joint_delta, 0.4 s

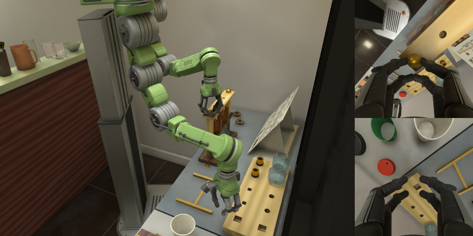R joints 46 4 18 76 138 121 -27, 369 -502 131, 0 0 -100, -48 88 0, 24, tips 19 -20 146, 18 20 147, -18 20 146, -18 -20 147. L joints -45 -22 65 71 125 144 8, 349 -85 273, 2 -7 -100, 95 32 0, 21, tips 20 18 145, 18 -19 146, -18 -5 141, -18 4 140. Torso joints 832. Base. Camera 277 -1140 878, -7 86 -51, 100 4 -6

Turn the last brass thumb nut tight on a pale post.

Ri500500500m500500500r500500500 L499500503496499501489496t500501500i500500500m500500500r500500500 B500500500
